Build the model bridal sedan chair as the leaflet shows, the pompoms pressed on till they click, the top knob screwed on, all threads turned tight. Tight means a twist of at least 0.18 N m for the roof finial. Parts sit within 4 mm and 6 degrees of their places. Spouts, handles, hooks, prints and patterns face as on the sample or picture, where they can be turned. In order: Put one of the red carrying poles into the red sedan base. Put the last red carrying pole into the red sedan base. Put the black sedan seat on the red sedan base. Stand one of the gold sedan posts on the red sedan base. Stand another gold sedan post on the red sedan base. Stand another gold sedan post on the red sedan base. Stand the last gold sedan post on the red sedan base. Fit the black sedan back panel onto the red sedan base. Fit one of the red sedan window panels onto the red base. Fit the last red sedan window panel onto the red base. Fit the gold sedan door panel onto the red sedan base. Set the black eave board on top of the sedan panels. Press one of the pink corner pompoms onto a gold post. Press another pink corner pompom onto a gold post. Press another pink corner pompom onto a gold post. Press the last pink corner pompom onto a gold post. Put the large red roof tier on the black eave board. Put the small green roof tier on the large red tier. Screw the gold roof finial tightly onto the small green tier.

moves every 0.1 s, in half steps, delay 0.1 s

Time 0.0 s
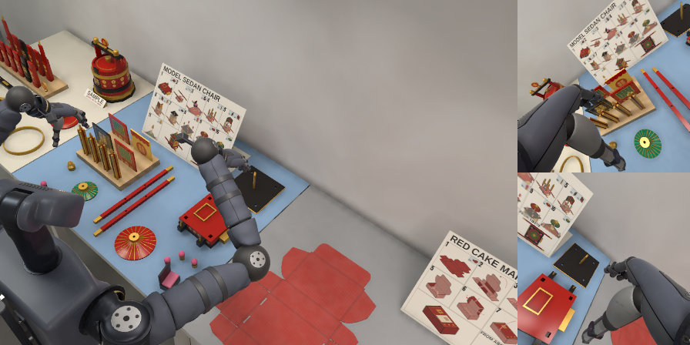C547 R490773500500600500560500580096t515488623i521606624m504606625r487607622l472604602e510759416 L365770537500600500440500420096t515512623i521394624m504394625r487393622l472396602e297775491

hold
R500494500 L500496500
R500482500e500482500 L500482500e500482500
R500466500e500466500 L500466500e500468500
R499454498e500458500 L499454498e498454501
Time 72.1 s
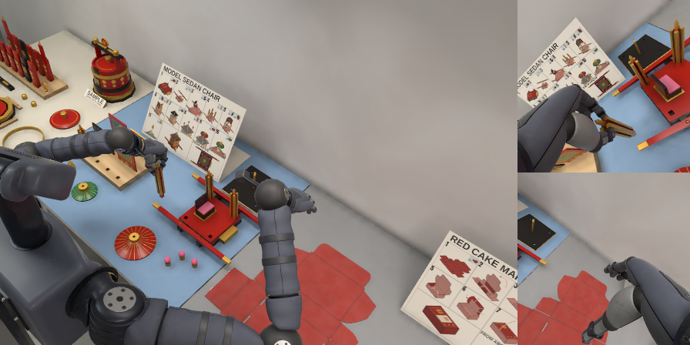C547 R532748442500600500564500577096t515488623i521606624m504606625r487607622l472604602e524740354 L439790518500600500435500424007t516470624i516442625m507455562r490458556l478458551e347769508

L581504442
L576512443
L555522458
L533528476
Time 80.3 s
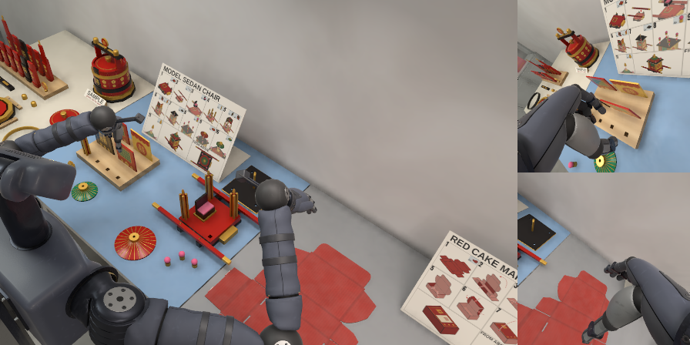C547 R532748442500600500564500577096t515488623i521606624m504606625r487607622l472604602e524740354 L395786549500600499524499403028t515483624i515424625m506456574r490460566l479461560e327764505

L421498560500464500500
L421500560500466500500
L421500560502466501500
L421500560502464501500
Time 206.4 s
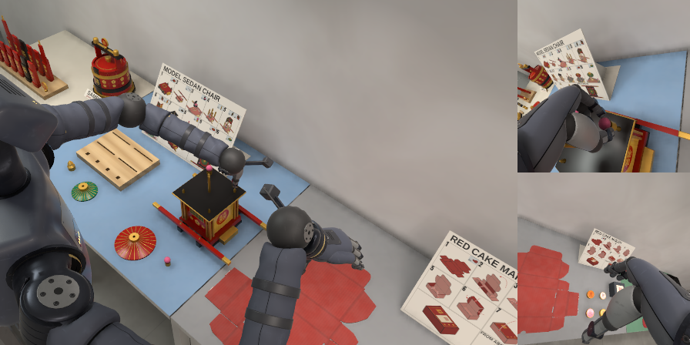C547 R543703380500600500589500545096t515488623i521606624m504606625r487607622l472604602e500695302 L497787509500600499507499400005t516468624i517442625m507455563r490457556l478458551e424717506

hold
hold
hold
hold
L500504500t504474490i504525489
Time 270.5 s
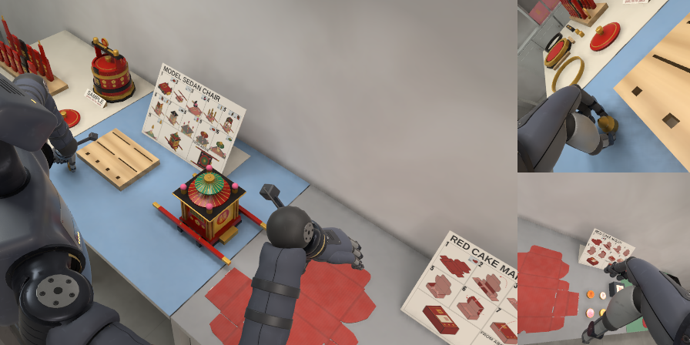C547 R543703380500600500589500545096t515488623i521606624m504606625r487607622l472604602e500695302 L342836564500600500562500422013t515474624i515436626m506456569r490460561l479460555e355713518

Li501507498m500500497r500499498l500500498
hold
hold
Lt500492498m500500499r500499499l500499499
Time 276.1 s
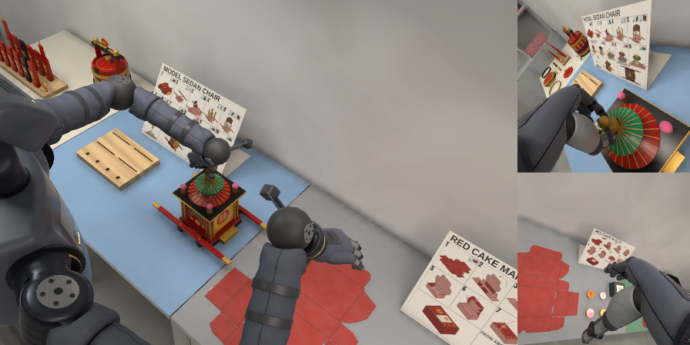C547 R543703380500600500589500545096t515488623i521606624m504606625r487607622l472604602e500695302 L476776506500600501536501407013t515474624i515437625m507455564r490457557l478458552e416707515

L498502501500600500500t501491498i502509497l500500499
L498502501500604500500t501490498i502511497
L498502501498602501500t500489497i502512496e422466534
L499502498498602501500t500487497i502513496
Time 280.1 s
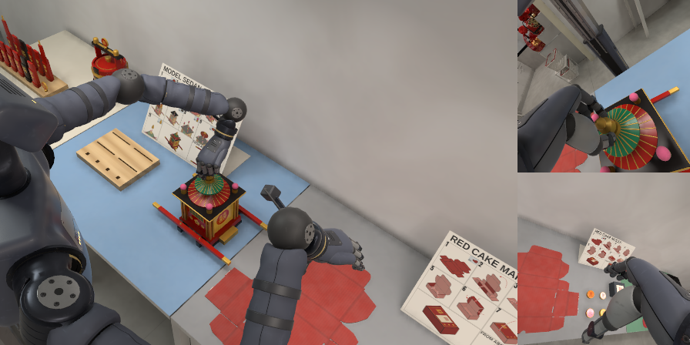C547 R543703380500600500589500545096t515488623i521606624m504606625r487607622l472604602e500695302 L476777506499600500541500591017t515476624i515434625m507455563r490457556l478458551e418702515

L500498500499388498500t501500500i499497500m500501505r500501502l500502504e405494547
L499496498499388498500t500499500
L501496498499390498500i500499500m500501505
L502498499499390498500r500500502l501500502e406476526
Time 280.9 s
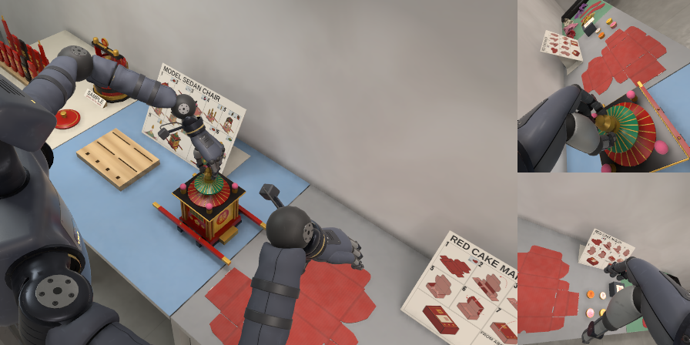C547 R542703380500600500589500545096t515488623i521606624m504606625r487607622l472604602e500695302 L476776507499600500414499552018t515476624i515430626m507456570r490458561l478460555e386693526

L500500500499448498500m500500499e497464503
L501498498500456500500
L499498498500458500500i500502499
L500500500500458500500
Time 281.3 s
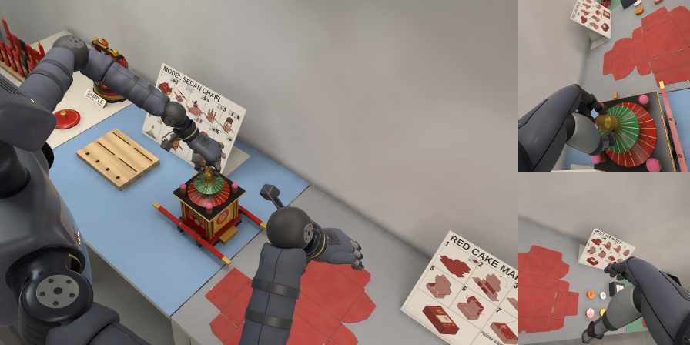C547 R543703380500600500589500545096t515488623i521606624m504606625r487607622l472604602e500695302 L476776506500600500402500519018t515476624i515430625m507456569r490459561l478460555e386687527

L501500502500458500500
L500500500500448500500
L499500502502436499500i499501500
L501500502502428499500e512530497
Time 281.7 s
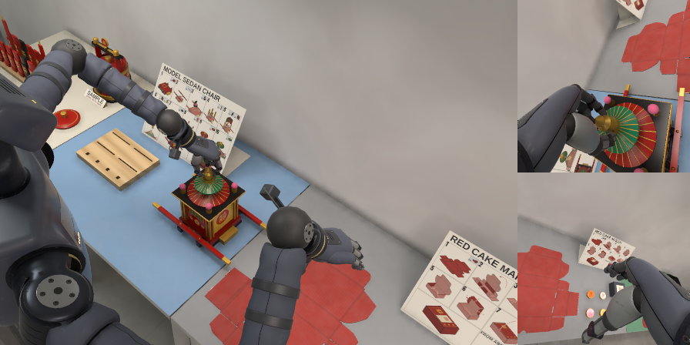C547 R543703380500600500589500545096t515488623i521606624m504606625r487607622l472604602e500695302 L476776506499600500402499480017t515476624i515431625m507456569r490459561l478460555e384693527

L502498501501414498500
L502498499501400498500e559530488
L502500499500392500500
L502500499500390500500i500501500e589528475
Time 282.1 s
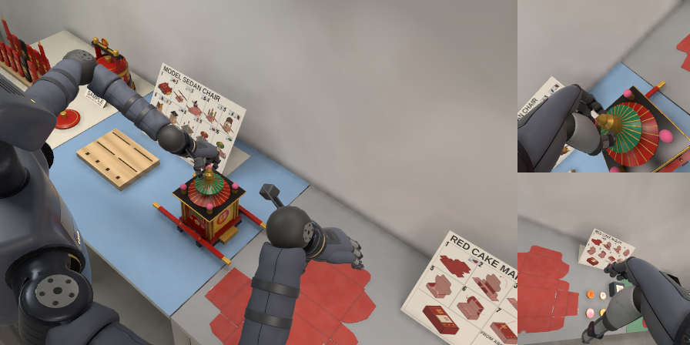C547 R542703380500600500589500545096t515488623i521606624m504606625r487607622l472604602e500695302 L476776507501600500440501420017t515476624i515431625m507456569r490459561l478460555e395699524

L499502498500390500500i501500500m500500502r500500502l500500502
L499500498501390502500e585530464
L499502498501392502500m500500502r500500502l501501502
L499500498501394502500m500500502r500500502l501500502
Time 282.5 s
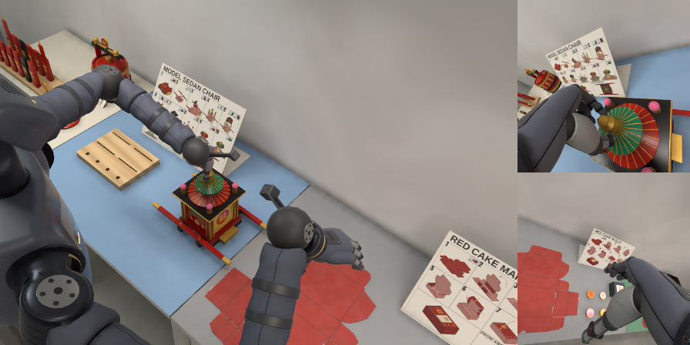C547 R543703380500600500589500545096t515488623i521606624m504606625r487607622l472604602e500695302 L476776507501600501518501402017t515476624i516431625m507457571r490459563l478461557e412706517

L499500498499428502500m500500502r500500502
L499500498499472502500m499500502r500500502
Lm499500502l500500501
Lr500501501
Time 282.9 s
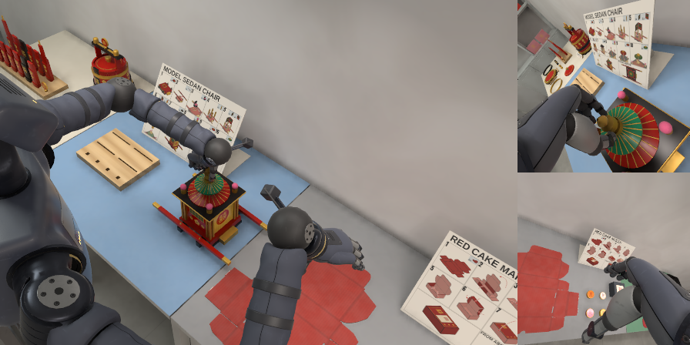C547 R543703380500600500589500545096t515488623i521606624m504606625r487607622l472604602e500695302 L476776506499600501549501413017t515476624i516431625m506457573r490459565l479461559e417710513

Li499500500
hold
L502500501t500495500i500504500
L504498501500504500500i500504500
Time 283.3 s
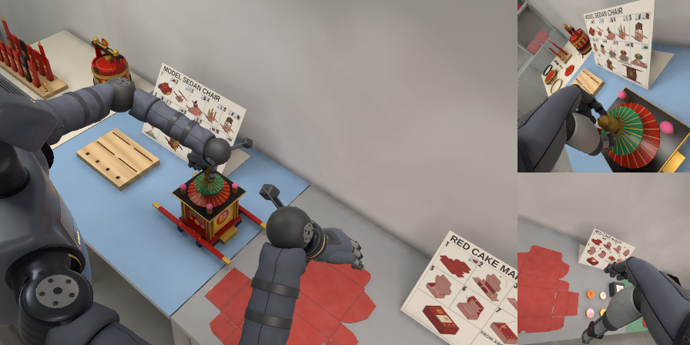C547 R543703380500600500589500545096t515488623i521606624m504606625r487607622l472604602e500695302 L476776506499600501548501412016t515475624i515432625m506457574r490460566l479461560e417710513

L504498501500506500500t500495500i500504500e502490501
L502498501501508498500t500499500i500501500
L500500500499526498500t501494498i501506498m500500499r500500499l500500499
L500500500500564500500t501490497i501511497m500500497r500500497l500500497
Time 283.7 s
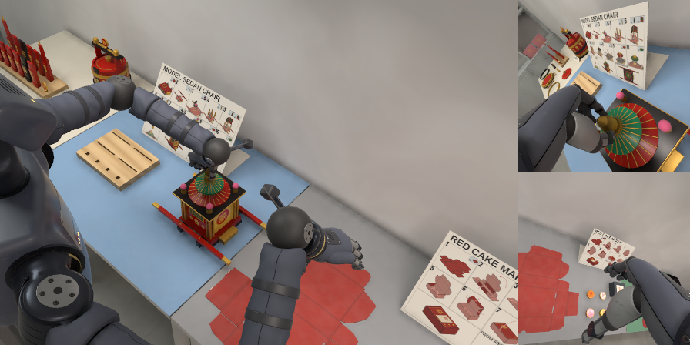C547 R543703380500600500589500545096t515488623i521606624m504606625r487607622l472604602e500695302 L477776506500600501539501408012t515472624i515433625m506457573r490460566l479461559e416708514

L501498502500596500500t501490497l501500497e444468537
L500498500500608500500t500495499i501505499m500500497r500500497
L498498501500610500500i501505499m500500497r500500497l501499498
L498498501500610500500t499493498i501507498m500500497l500500498e414466533
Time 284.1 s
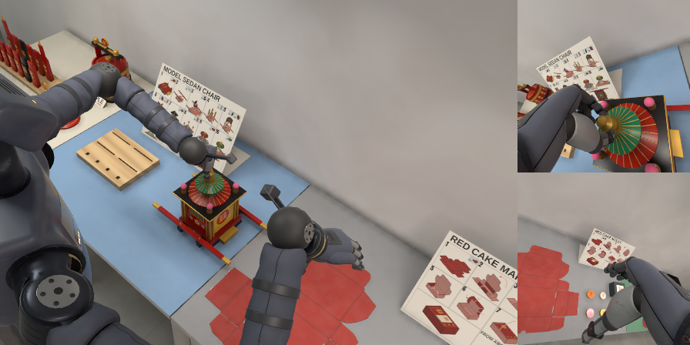C547 R543703380500600500589500545096t515488623i521606624m504606625r487607622l472604602e500695302 L477776507500600501463501407011t516471624i515434625m506457569r490460562l479460556e402702522

L500500500498610501500t499491498i501508498m500500497r500500497l500500498
L499500498498610501500t499490497i501510497m500500497l500500498
L499498498498602501500t500488497i502511497m500500497r500499497l500499498e441464512
L498498501498582499500t500487497i502512497l500499498e475456507
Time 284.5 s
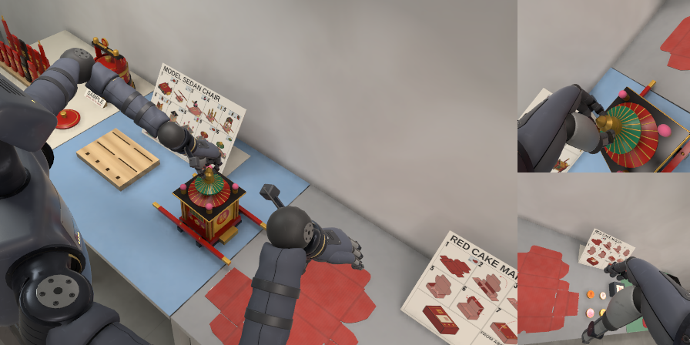C547 R543703380500600500589500545096t515488623i521606624m504606625r487607622l472604602e500694302 L476776506499600501407499463010t516471624i515435625m506457565r490460559l479460553e386694526

L501500502498568499500m500499498l500499498
L500498500498562501500t499490497i501511497r500499499
L502498499500554500500t499495498i501507498l500499499
L502500501499544498500t498497499i501505499m500499500r499499499
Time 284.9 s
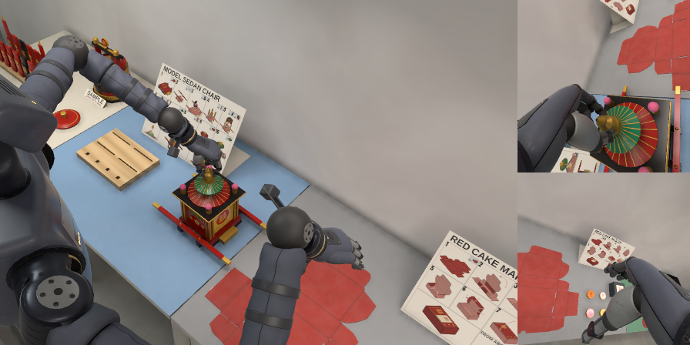C547 R543703380500600500589500545096t515488623i521606624m504606625r487607622l472604602e500695302 L476776506500600500400500510011t516471624i515434625m506456563r490459557l478459551e387686527

L501498502500538500500t499496499r499499500l500500501
L500498500500536500500t499495499m500500501
Re501500502 L500498500500538500500t499494499i501506499e488536501
L498500501500540500500
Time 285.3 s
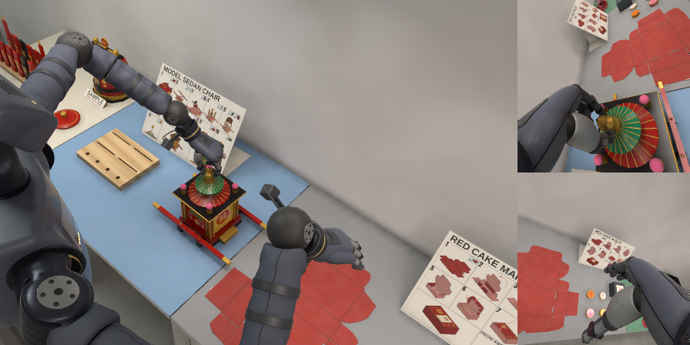C547 R543703380500600500589500545096t515488623i521606624m504606625r487607622l472604602e500695302 L477776506500600500407500537012t515471624i515434625m506456564r490458557l478459552e388687526

L498500501500552500500e495552497
L499498498500568500500e510564493
L499500498500580500500
L500500500500592500500
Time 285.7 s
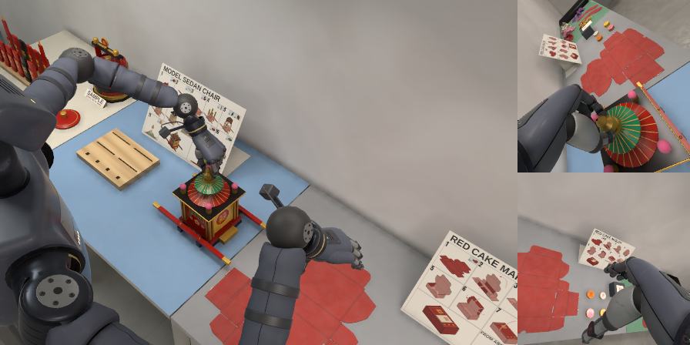C547 R542703380500600500589500545096t515488623i521606624m504606625r487607622l472604602e500695302 L476776507500600500435500576012t515471624i515434625m506456564r490458557l478459552e391699525

L502500499500604500500
L501500498500610500500t499494498i501507498m500500501r500500501
L499498498501612502500t499492498i501509498r500499500l501500500
L498498501501612502500t499491498i501510498m500500499r500499499e601500453
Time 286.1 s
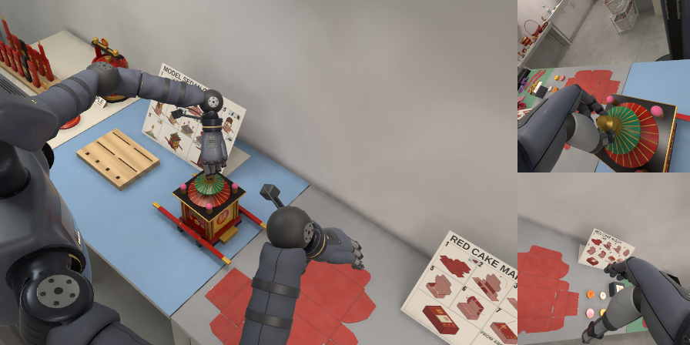C547 R543703380500600500589500545096t515488623i521606624m504606625r487607622l472604602e500695302 L477776506500600499509501600011t515471624i515434625m506456565r490458558l478459552e410704519

L500498500501612502500t500489497i502511497l500500499e594486449
L500498500502612501500t500488497i502512497m500499499
L500498500502604501500t500486496i502514496m500499499r500500499e561486460
L499498502502564501500
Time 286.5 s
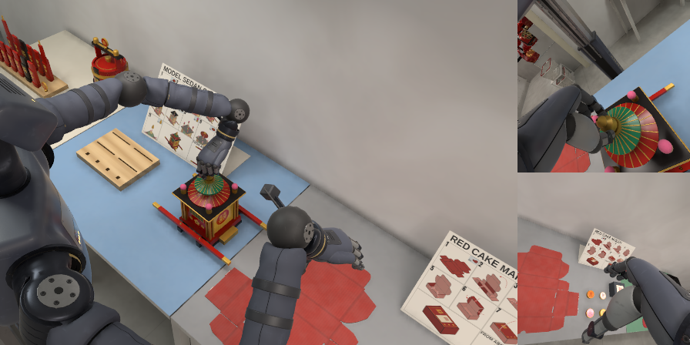C547 R543703380500600500589500545096t515488623i521606624m504606625r487607622l472604602e500695302 L477776506500600499579501561011t515471624i515435625m506455563r490457557l478459551e427702509

Li502513496
L499498502502504499500t500488497i502511497
L499498502t499493498i501507498
Lt499494499i501505499m500500501l501500500
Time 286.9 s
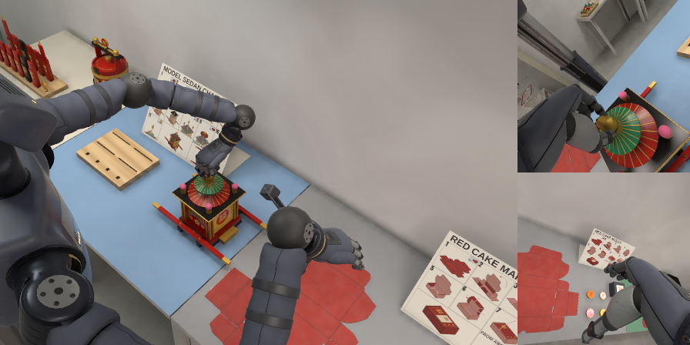C547 R543703380500600500589500545096t515488623i521606624m504606625r487607622l472604602e500695302 L477776506499600499585501553011t515471624i515435625m506455563r490457556l478459551e429701508

Lr500500501l501500501
Lm500501502
L500498500502494499500t500497499i501503499m500500501
L498500501500480500500t500500499i500501500m500500499r500500499l500500499
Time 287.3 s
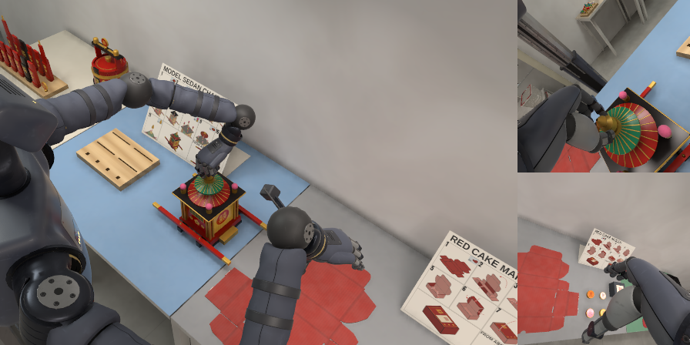C547 R543703380500600500589500545096t515488623i521606624m504606625r487607622l472604602e500695302 L477776506499600500584500555012t514471625i515434626m506455564r490457557l478459552e428701508

L498500501500454500500t500502500i500499500
L498500501500420500500t500503500i499497500
L498500501500400500500e435502541
L498500501500392500500
